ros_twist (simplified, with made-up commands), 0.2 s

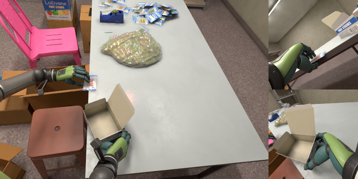R 384 -95 44, 38 64 -67, 83 -55 -6, 96, tips 16 -14 122, 21 110 121, 4 110 123, -12 106 122, -29 104 102. L 585 170 7, 43 -67 -61, -33 51 -79, 24, tips 15 -27 124, 21 -66 125, 4 -66 125, -12 -67 122, -28 -69 109. Camera 139 -235 735, 58 18 -79, 44 -89 12

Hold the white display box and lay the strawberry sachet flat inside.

right_twist: {linear: {x: 0.000, y: 0.000, z: 0.000}, angular: {x: 0.00, y: 0.00, z: 0.00}}
right_gripper: {position: 0.095}
right_thumb: {thumb_x: 0.000, thumb_y: 0.000, thumb_z: 0.000}
right_index: {index_x: 0.000, index_y: 0.000, index_z: 0.000}
right_middle: {middle_x: 0.000, middle_y: 0.000, middle_z: 0.000}
right_ring: {ring_x: 0.000, ring_y: 0.000, ring_z: 0.000}
right_little: {little_x: 0.000, little_y: 0.000, little_z: 0.000}
left_twist: {linear: {x: 0.002, y: -0.014, z: -0.001}, angular: {x: 0.03, y: 0.03, z: -0.10}}
left_gripper: {position: 0.016}
left_thumb: {thumb_x: 0.000, thumb_y: -0.010, thumb_z: 0.000}
left_index: {index_x: 0.000, index_y: 0.015, index_z: 0.000}
left_middle: {middle_x: 0.000, middle_y: 0.010, middle_z: 0.000}
left_ring: {ring_x: 0.000, ring_y: 0.010, ring_z: 0.000}
left_little: {little_x: 0.000, little_y: 0.010, little_z: 0.000}
